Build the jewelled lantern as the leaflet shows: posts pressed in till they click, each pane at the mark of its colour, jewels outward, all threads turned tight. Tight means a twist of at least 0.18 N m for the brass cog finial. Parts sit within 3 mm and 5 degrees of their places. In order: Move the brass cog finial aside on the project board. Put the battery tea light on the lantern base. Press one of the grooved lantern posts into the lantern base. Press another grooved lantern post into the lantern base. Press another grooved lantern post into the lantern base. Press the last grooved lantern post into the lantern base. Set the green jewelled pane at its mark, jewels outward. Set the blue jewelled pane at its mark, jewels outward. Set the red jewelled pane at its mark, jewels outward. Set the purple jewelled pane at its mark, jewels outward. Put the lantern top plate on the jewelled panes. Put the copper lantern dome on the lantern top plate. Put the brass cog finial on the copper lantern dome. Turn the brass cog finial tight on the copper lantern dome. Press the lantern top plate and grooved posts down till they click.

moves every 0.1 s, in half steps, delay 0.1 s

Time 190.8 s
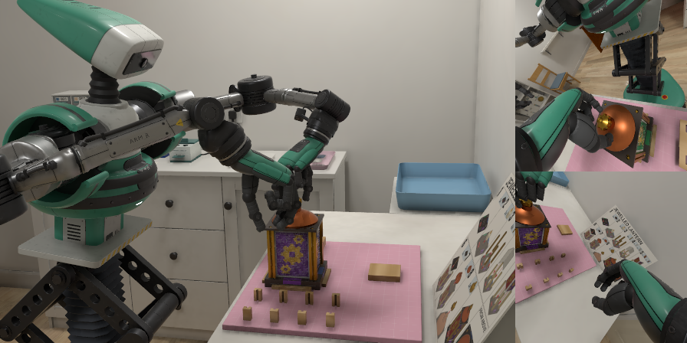C514 R502580493501600500596499528016t515531625i524562625m506563626r490540566l478539560e404552453 L517594578502600501581498559030t515485624i515424625m506457572r490460562l478461556e498546661

L503498501497388499500t500498500m500500502r500500502
L501498502496392500500r500500502e452476567
L501496502496398500500r500500502l500500502
L500496500497404499500
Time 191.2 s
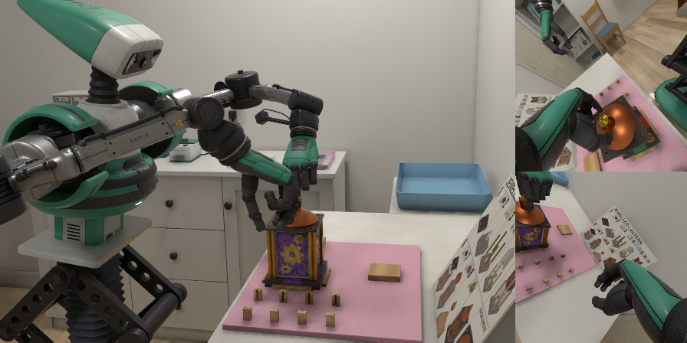C514 R502580493501600500596499528016t515531625i524562625m506563626r490540566l478539560e403552453 L517595578501600501515499599028t515483624i515424625m506457574r490460565l479461558e489543677

L500498500497408499500
L500498500497410499500e488470502
L500498500497408499500e498458483
L498498501500404500500
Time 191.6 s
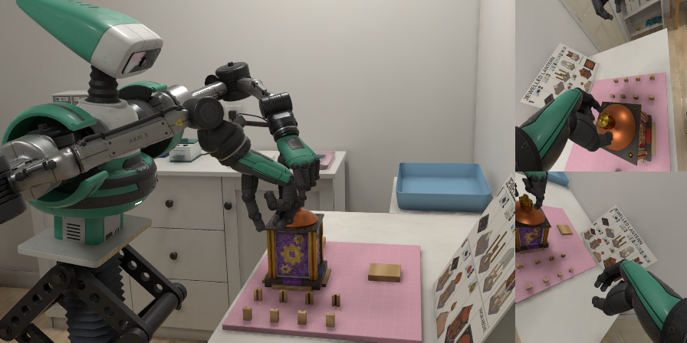C514 R502580493501600500596499528016t515531625i524562625m506563626r490540566l478539560e404552453 L517594578501600500450500587027t515483624i515424625m506457574r490460566l479461559e484537681

L500496500500400500500
L500498500502396499500e535454420
L500498500502392499500
L500498500502390499500e535456395
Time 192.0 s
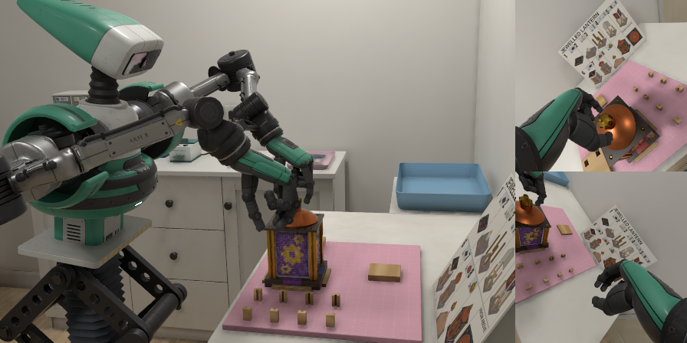C514 R502580493501600500596499528016t515531625i524562625m506563626r490540566l478539560e404552453 L517594578500600499406500534027t515483624i515424625m506457574r490460566l479461559e488529671

L497500499502390499500
L497500499502390499500e526480391
L497500499500390500500
L496500502501390502500e510488408
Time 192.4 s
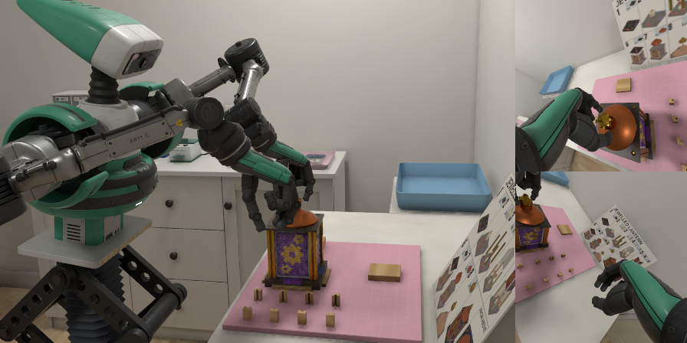C514 R502580493501600500596499528016t515531625i524562625m506563626r490540566l478539560e404552453 L517594578501600499410501457027t515483624i515424625m506457574r490460566l479461559e494523650

L496500502501398502500e491466410
L497498499503434501500
hold
L498498501501496502500
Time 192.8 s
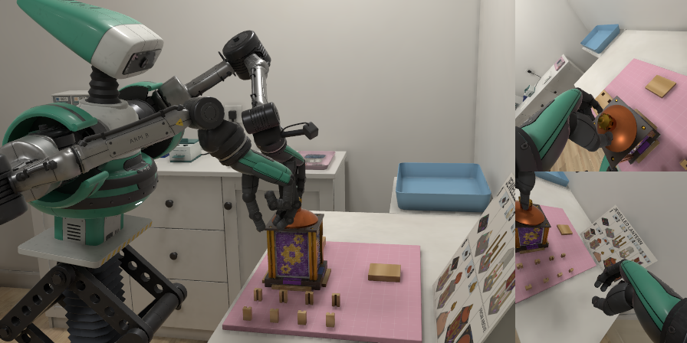C514 R502580493501600500596499528016t515531625i524562625m506563626r490540566l478539560e404552453 L517594578502600500455500411027t515483624i515424625m506457574r490460566l479461559e494518634

hold
L501500502500500500500t500498500i500502500
L502498499500498500500t500496500i500504500
Lt500496500
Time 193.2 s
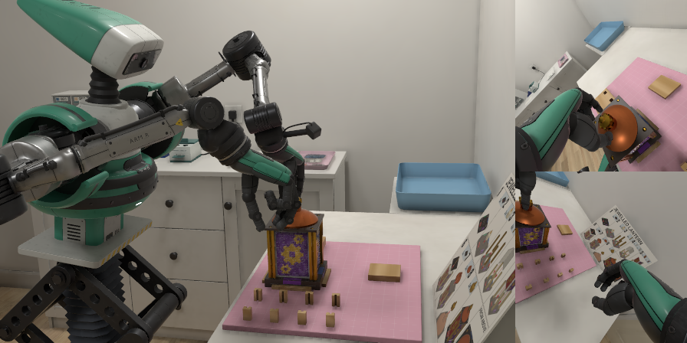C514 R502580493501600500596499528016t515531625i524562625m506563626r490540566l478539560e404552453 L517594579501600500457501410027t515482624i515424625m506457574r490460566l479461559e494519634

L499496498500496500500t500496500i500504500
L500496500t500496500i500504500
L500498500499498498500
Lt500497500i500504500
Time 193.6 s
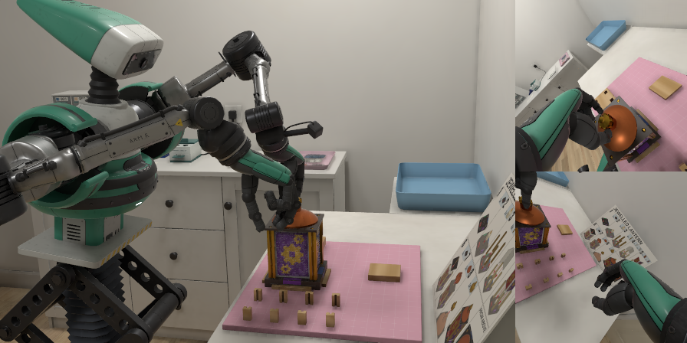C514 R502580493501600500596499528016t515531625i524562625m506563626r490540566l478539560e404552453 L517594578501600500459500409020t515478624i515429625m506457574r490460566l479461559e494519633

L500500500t500497500i500504500
L500500500500502500500t500496500i500504500
L500500500500510500500t500501500i500501500
L500502500500522500500t500497499i500503499m500500499
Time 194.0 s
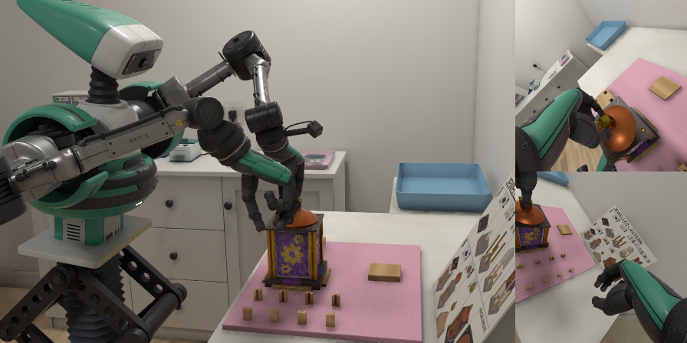C514 R502580493501600500596499528016t515531625i524562625m506563626r490540566l478539560e404552453 L517594578502600500459500409016t515475624i515432625m506457574r490460566l479461559e494519633

L501502502500538500500t500494499i501505499m500500497r500500497l500499498
L501502502500554500500t500495499i501504499l501500497
L503502501502570499500m500500497r500500497l501500497
L502502499502580499500t499495499i500504499m500500497r500500497l500500498
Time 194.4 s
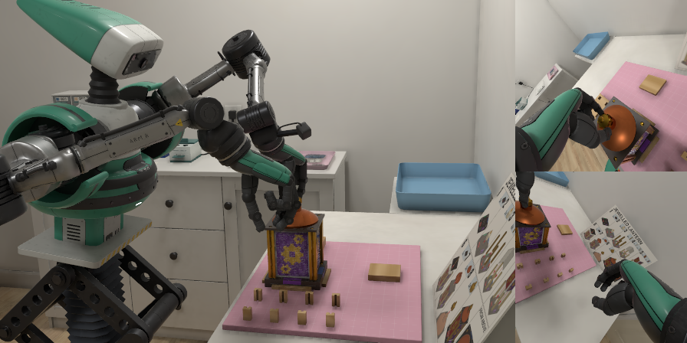C514 R502580493501600500596499528016t515531625i524562625m506563626r490540566l478539560e404552453 L517594578502600499437501422015t516475624i516433625m506457572r490460564l479460557e493518638

L502502499502584499500t499494499i500505499m500500497r500500497l500500498
L503502501500586500500t500493499i501506499m500500497r500500497l500500498
L501502502500586500500t500492498i501507498m500500497r500500497l501499498
L500502500500586500500t501491498i501508498m500500497l501499498
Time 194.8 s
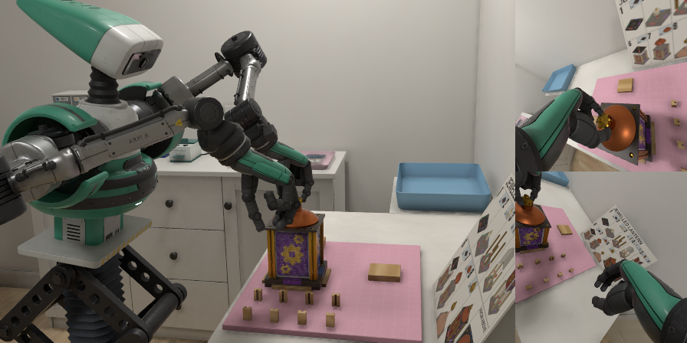C514 R502580493501600500596499528016t515531625i524562625m506563626r490540566l478539560e404552453 L518594578502600500404502471014t515474624i515433625m506457568r490460560l479461555e492519652

L500502500500586500500t501490498i501509498m500500497r500499498l500499498
L502502499500586500500
L502504499500586500500m500499498r499499498l500499499
L500504500500586500500l500499499
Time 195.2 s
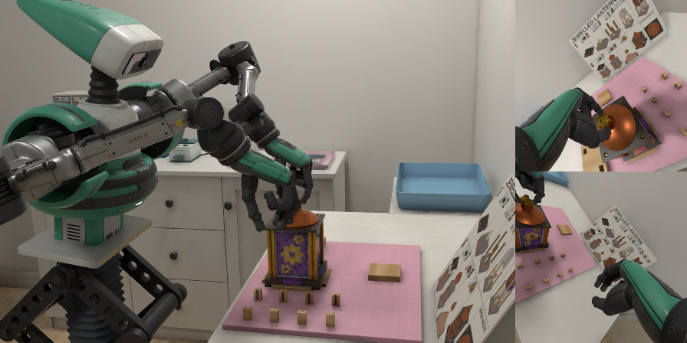C514 R502580493501600500596499528016t515531625i524562625m506563626r490540566l478539560e404552453 L518594578501600500405501532013t516474624i515434625m506457565r491459558l479459552e488526669

L501504502500586500500
L503504501500586500500m500499499r500499499
L502502499500586500500
L502504499500586500500
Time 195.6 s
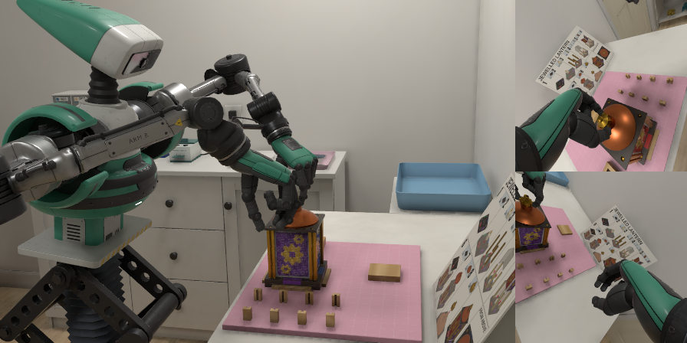C514 R502580493501600500596499528016t515531625i524562625m506563626r490540566l478539560e404552453 L518595578502600501442501581014t516474624i515434625m506455563r490459557l478459551e484534679

L502504499499586503500
L502504499499586503500
L500504500501586502500
L499504498501586502500
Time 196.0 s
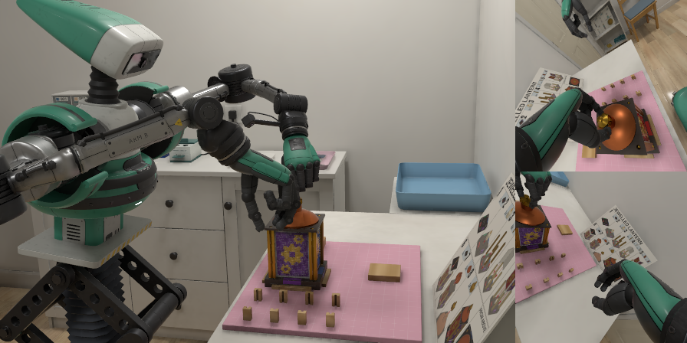C514 R502580493501600500596499528016t515531625i524562625m506563626r490540566l478539560e404552453 L518595578503600500500500600014t516474624i515434625m506455563r490458556l478458551e487541679

L499504498501586502500
L499504498501588502500
L497504499504588503500
L496504497504588503500
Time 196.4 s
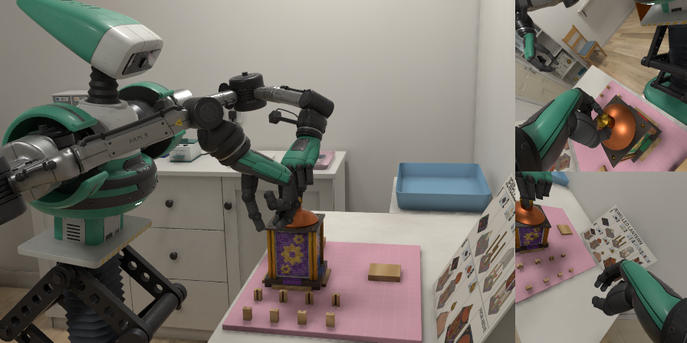C514 R502580493501600500596499528016t515531625i524562625m506563626r490540566l478539560e404552453 L518595578503600499558499582014t516473624i515434625m506455563r490458556l478458551e494546669

L496504497504586503500
L497504499503586501500
L497502499503588501500
L497502499503582501500
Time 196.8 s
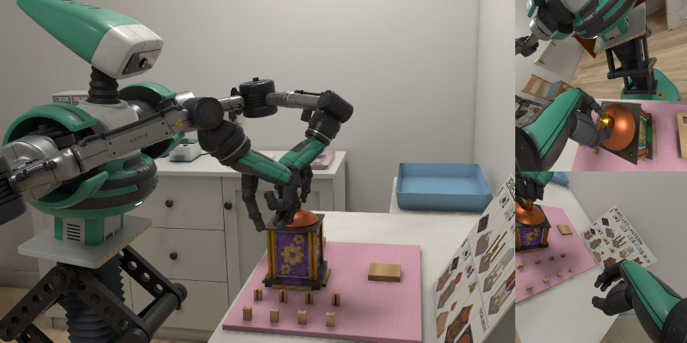C514 R502580493501600500596499528016t515531625i524562625m506563626r490540566l478539560e404552453 L517595577503600499594498533014t516473624i515434625m506455563r490458556l478458551e500548654

L497502499503552501500
L497502499503522501500
Lt499490498r500499499
L498502501503500501500
